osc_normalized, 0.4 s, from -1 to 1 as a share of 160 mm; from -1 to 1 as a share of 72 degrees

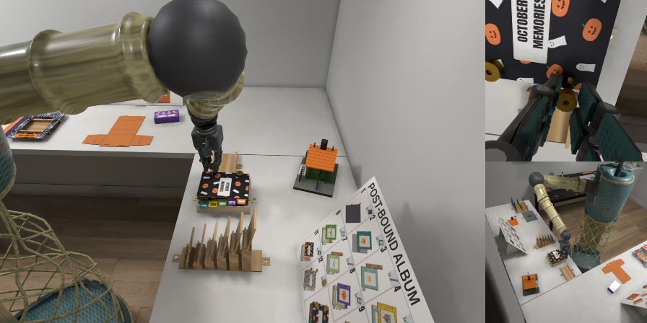R 644 -272 956, 14 10 -99, -56 83 1, 20. Base. Camera 178 -928 1603, 52 58 -63, 73 -68 -1

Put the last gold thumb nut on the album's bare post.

[-0.004, -0.010, -0.003, 0.000, 0.000, 0.000, 0.81, 0.000, 0.000, 0.000]
